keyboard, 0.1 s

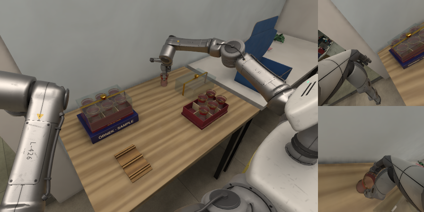R 47 626 1023, 0 100 0, 11 0 99, 44, tips 13 18 134, 26 79 135, 7 79 135, -11 43 66. L -356 425 384, 0 100 0, 66 0 -75, 104, tips 9 10 133, 25 -112 135, 6 -113 135, -11 -113 131. Base. Camera 700, 1 66 75, 100 -2 0

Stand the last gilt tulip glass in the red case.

R> r8 x14 ring 0 1 -1
